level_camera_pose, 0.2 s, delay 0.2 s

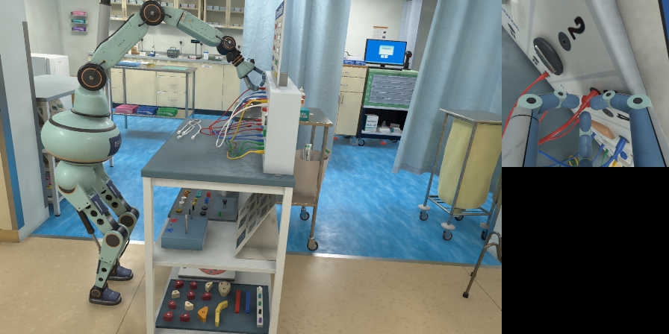R 60 237 1837, 68 73 -1, 35 -34 -87, 18, tips 0 -18 133, 14 8 131, -15 9 132. Base. Camera 1336, 2 33 94, 100 -7 0
R515559709568573499535466413018t500500500i500500500m500500500 B500500500

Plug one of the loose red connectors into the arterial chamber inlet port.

R512557709568573499535466413022t500500499i503502501m498501500
